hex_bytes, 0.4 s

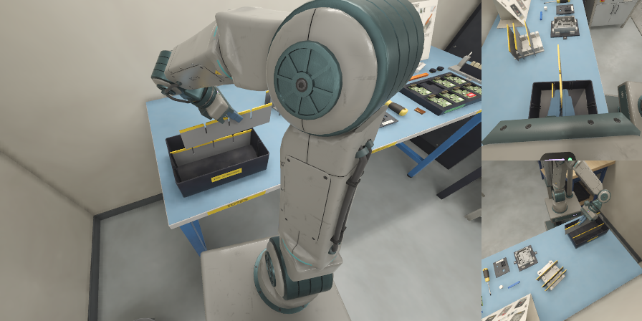R -10 379 468, 60 75 28, 42 0 -91, 2. Camera 563, 0 78 62, 100 0 0

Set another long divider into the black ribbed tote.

60291872C7B97FA833FFF
